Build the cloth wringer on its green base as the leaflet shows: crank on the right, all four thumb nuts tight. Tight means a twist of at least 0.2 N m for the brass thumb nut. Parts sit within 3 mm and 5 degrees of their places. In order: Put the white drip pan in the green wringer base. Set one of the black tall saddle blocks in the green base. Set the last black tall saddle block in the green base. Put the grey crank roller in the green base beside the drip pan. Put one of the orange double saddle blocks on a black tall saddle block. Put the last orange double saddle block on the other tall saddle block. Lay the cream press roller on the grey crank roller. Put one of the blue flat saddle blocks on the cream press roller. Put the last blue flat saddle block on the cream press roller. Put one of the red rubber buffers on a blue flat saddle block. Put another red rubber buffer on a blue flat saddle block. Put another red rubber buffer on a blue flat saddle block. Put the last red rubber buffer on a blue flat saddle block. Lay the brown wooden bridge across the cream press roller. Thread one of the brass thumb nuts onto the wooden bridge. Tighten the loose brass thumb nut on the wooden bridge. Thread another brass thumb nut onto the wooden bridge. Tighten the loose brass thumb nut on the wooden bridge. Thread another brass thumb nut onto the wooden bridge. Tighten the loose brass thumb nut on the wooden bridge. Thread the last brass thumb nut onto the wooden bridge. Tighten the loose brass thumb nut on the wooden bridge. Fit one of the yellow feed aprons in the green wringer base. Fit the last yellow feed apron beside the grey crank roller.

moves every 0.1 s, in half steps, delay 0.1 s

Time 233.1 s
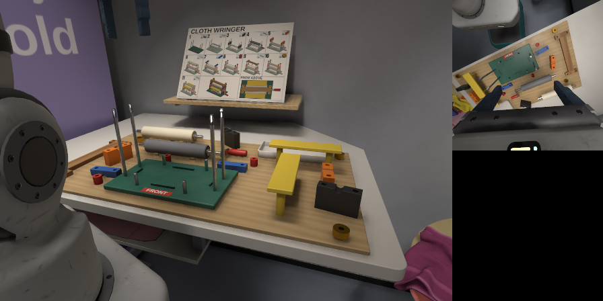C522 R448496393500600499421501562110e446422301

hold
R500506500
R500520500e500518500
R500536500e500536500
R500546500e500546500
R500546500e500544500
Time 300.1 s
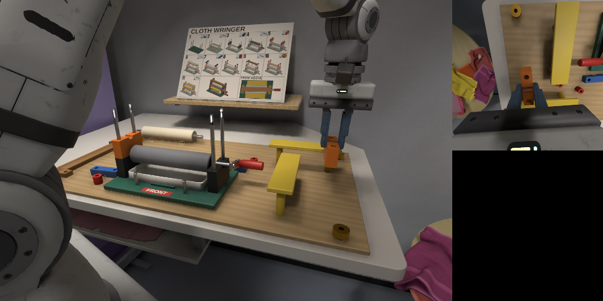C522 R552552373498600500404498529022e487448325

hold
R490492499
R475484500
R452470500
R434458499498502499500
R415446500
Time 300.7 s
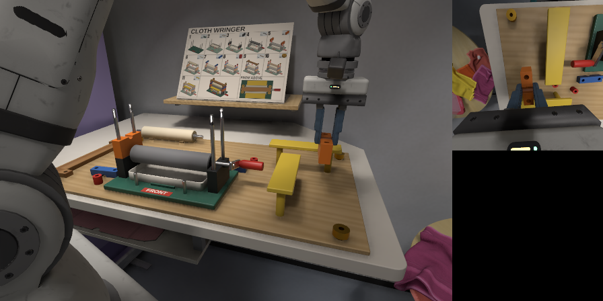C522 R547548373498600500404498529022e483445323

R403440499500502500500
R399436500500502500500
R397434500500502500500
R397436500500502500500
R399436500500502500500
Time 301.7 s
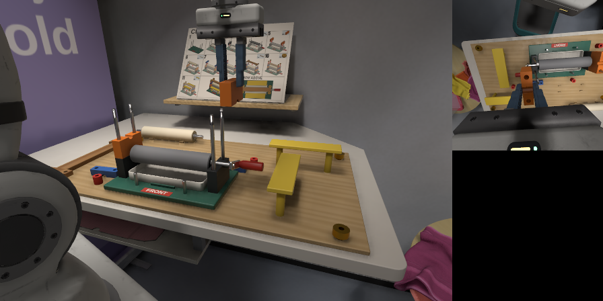C522 R499518372501600500405501532022e449434298

R477484500
R490492499
R496498501500500500500
R499500502
hold
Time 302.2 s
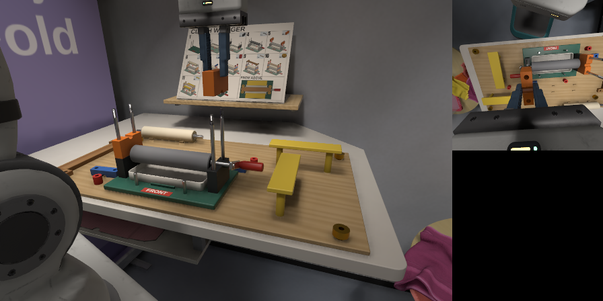C522 R494515373500600499405500533022e446434295

hold
hold
hold
R501512498
R501526498
R499534498
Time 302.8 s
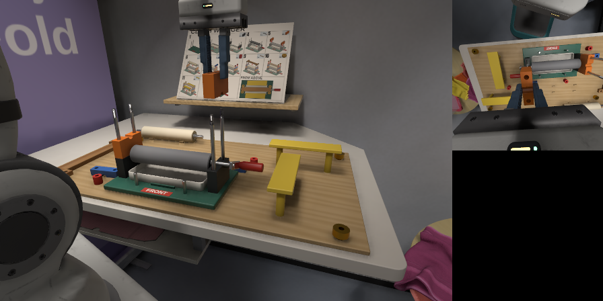C522 R494516372500600499405500533022e447434295

R499536498
R499532498
R500528500
R500526500
R500526500
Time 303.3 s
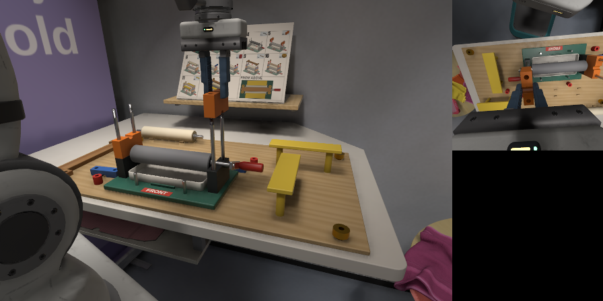C522 R494525372500600499405500533022e448434297

R500524500
R500518500
R500510500
hold
hold
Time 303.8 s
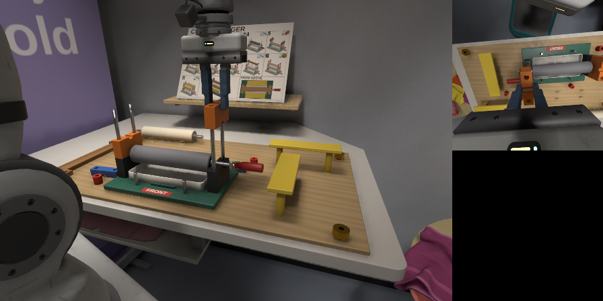C522 R494530372500600499405500533022e449434299

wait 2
R500512500
R500526500
R500544500
R500556500
R501564498
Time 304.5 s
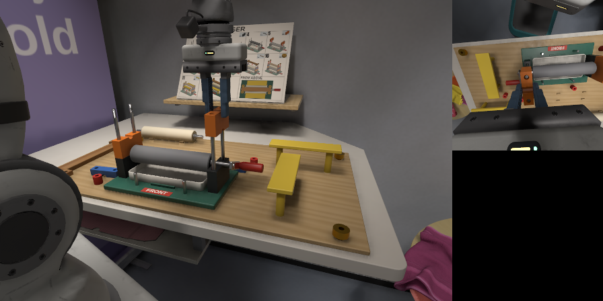C522 R493535372500600499405500533022e450434301

R500562500
R500550500
R500540500500500500514
R500526500500500500509
R501516498
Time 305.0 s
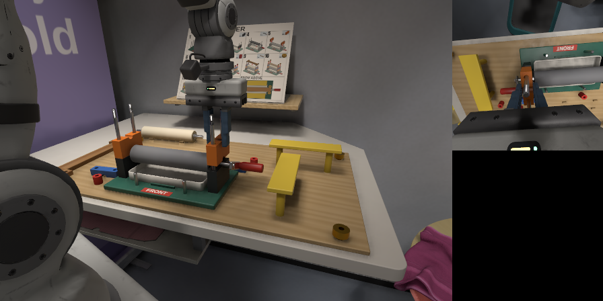C522 R493550372500600499405500533022e454435308

R500508500
hold
R500500500
hold
hold
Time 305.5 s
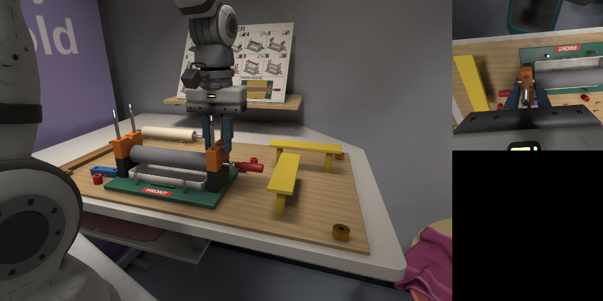C522 R493552372500600499405500533031e455436310

hold
R500486500
R500468500
R500438500
R500416500500500500525
